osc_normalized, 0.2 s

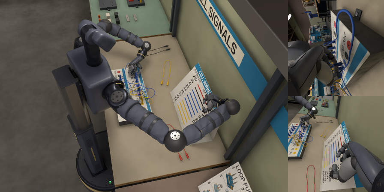R 462 -401 291, -34 31 -89, 67 74 0, 12, tips 18 27 107, 17 66 108, 6 43 75, -10 41 66, -21 39 59. L 362 143 76, -27 -76 -59, 94 -34 0, 0, tips 16 -35 106, 18 -56 109, 7 -45 62, -10 -43 56, -22 -42 51. Base. Camera -223 -896 1385, 33 52 -79, 85 -52 1

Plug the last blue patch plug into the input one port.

[0.000, 0.000, 0.000, 0.000, 0.000, 0.000, 0.75, 0.000, 0.000, 0.000, 0.000, 0.000, 0.000, 0.000, 0.000, 0.000, 0.000, 0.000, 0.000, 0.000, 0.000, 0.000, -0.001, 0.004, -0.026, 0.017, 0.016, -0.001, 0.99, 0.003, -0.026, -0.022, 0.008, 0.022, -0.021, 0.000, 0.000, 0.000, 0.000, 0.000, 0.000, 0.000, 0.000, 0.000, 0.000, 0.000, 0.000]
